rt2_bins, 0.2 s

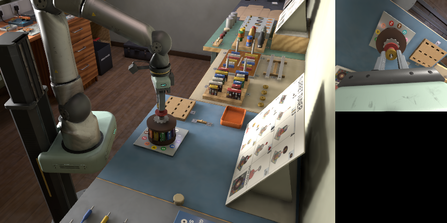R 364 -28 160, 0 0 -100, -24 97 0, 28. Base. Camera 433 -862 703, -5 82 -57, 100 5 -1

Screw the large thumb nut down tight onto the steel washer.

0 128 128 128 128 128 150 155 128 128 128
